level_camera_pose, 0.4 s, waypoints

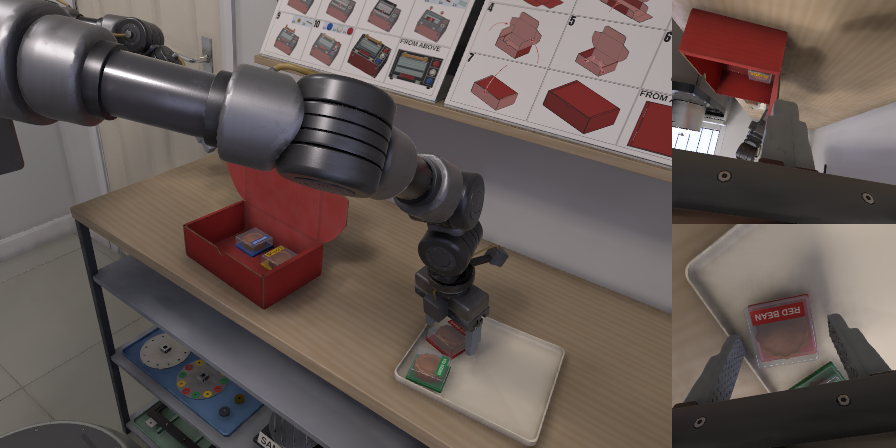R 231 582 634, 22 96 17, 62 0 -79, 76. L -246 458 1048, 57 64 -51, 66 0 75, 0. Base. Camera 1417, 4 52 85, 100 -7 0
R558646409522596517562500421076 L439615512557564449566500575000 B500500500

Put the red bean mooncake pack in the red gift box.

R558647409522596517562500421076
